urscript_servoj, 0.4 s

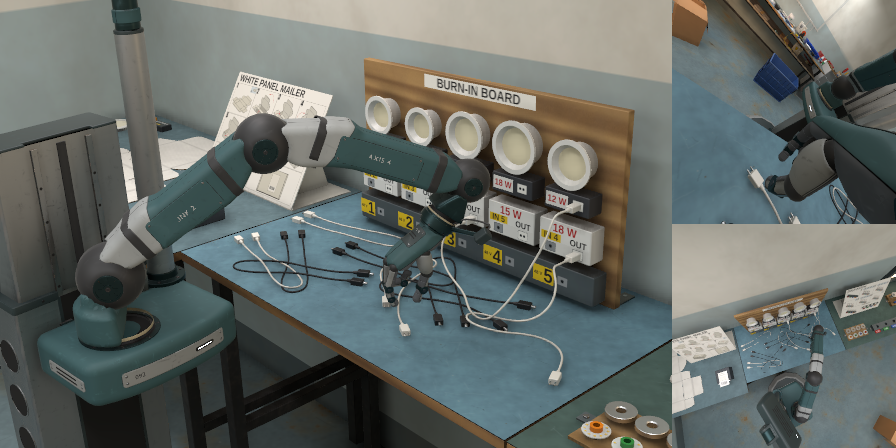R joints -53 47 65 106 167, 368 396 75, -12 6 -99, -45 -89 0, 14, tips 16 26 124, 15 68 125, 6 43 74. Torso joints 473. Base. Camera 1307 -676 802, -67 64 -38, 71 70 -5
servoj([-0.9237, 0.8177, 1.1363, 1.8474, 2.9140])
rq_move(217)
set_thumb([0.016, 0.026, 0.124])
set_index([0.015, 0.068, 0.125])
set_middle([0.006, 0.043, 0.074])
set_torso([0.473])
set_base([0.000, 0.000, 0.0000])

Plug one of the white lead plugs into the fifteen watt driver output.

servoj([-0.9303, 0.8451, 1.1635, 1.7930, 2.9119])
set_middle([0.006, 0.043, 0.073])
set_base([0.000, 0.000, 0.0001])
